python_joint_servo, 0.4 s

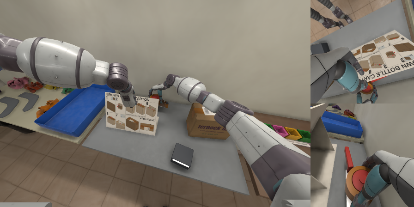R joints 72 21 -68 59 87 -54 -22, 827 -2 884, -17 14 -97, 63 77 0, 103, tips 22 -8 154, 34 116 155, 9 116 155. L joints 123 46 -124 125 71 -56 -97, 627 141 1092, 85 -10 -52, 53 7 84, 8, tips 21 -38 153, 23 -78 155, 9 -55 93. Torso joints 552. Base. Head 0 46. Camera 132 0 1533, 70 0 -72, 0 -100 0
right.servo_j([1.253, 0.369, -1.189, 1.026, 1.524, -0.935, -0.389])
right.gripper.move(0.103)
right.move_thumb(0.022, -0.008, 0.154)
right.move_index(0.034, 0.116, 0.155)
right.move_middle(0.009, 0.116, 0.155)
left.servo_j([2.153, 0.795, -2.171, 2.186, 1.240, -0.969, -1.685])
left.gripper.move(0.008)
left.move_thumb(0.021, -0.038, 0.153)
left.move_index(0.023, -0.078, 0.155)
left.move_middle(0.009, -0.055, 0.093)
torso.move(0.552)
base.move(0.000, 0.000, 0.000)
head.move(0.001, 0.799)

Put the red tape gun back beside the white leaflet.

right.servo_j([1.231, 0.260, -1.190, 0.868, 1.544, -0.904, -0.508])
right.gripper.move(0.088)
right.move_thumb(0.022, 0.019, 0.158)
right.move_index(0.033, 0.099, 0.156)
right.move_middle(0.009, 0.098, 0.153)
left.servo_j([2.152, 0.796, -2.172, 2.187, 1.239, -0.968, -1.686])
head.move(0.004, 0.800)
